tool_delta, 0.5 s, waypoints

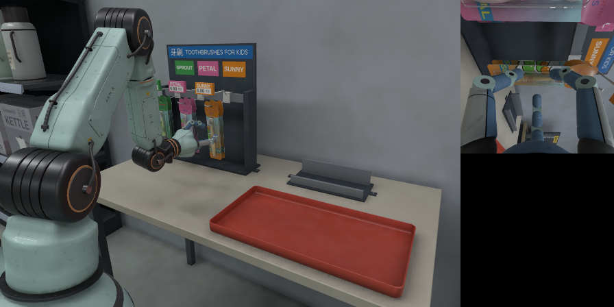R -94 319 1065, 60 0 80, 41 -86 -31, 53, tips 0 -35 147, 28 15 146, -32 18 147. Base. Camera 493, -1 34 94, 100 3 0

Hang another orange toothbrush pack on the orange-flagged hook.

R497502429500500500546t500477500i522514500m482511500
